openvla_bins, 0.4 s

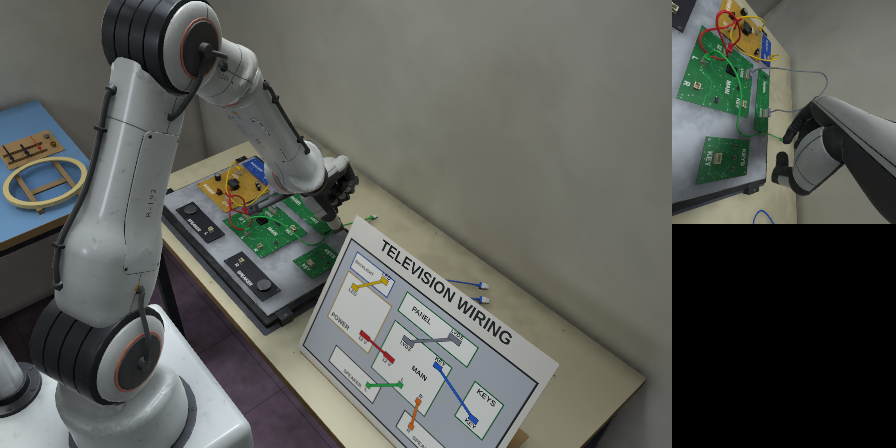R 6 -12 1288, 43 64 64, -12 -66 74, 7, tips 24 47 155, 25 87 157, 9 62 105, -14 57 94, -30 56 85. Base. Camera 967, 0 -74 -67

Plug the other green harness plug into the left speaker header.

135 127 134 127 124 128 20 129 126 128 128 130 128 128 128 128 128 128 128 128 128 128 128 128 128
